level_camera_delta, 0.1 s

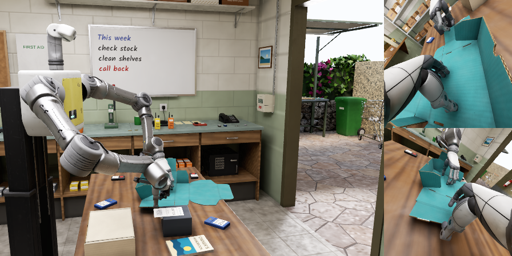R -148 576 1339, -10 97 21, 22 -18 96, 29, tips 14 17 123, 17 78 124, 7 47 80, -11 44 71. L -152 601 1608, 7 100 2, -48 2 88, 81, tips 10 0 134, 24 -99 135, 7 -97 135, -11 -100 132. Base. Camera 619, 0 17 98, 100 0 0

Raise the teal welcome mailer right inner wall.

R499481520501501500478t504522495i500500500m500500500r500500500 L498515502501500501485t501485501i500507501m500502500r500500500 B500500500
